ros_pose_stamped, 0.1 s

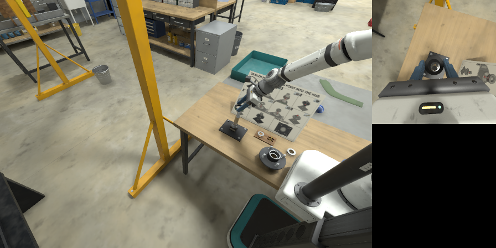R 138 580 207, -24 45 -86, 88 48 0, 48. Base. Camera -524 351 793, 47 46 -75, 69 -73 -1
pose: {position: {x: 0.1383, y: 0.5805, z: 0.2066}, orientation: {x: -0.494, y: -0.829, z: -0.135, w: 0.225}}
gripper: {position: 0.0482}
base: {forward: 0.0000, left: 0.0000, turn_left: 0.000}

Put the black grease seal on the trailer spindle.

pose: {position: {x: 0.1383, y: 0.5806, z: 0.1954}, orientation: {x: -0.494, y: -0.829, z: -0.135, w: 0.226}}
gripper: {position: 0.0383}
